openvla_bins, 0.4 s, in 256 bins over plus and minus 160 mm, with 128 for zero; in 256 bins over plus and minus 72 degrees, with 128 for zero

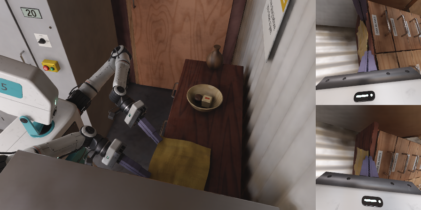R -41 255 891, 83 55 1, -37 55 75, 2. L 2 141 995, 67 72 -20, -37 55 75, 2. Camera 836, -2 -68 -73

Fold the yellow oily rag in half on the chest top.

126 126 127 129 124 131 0 126 126 127 129 124 131 0
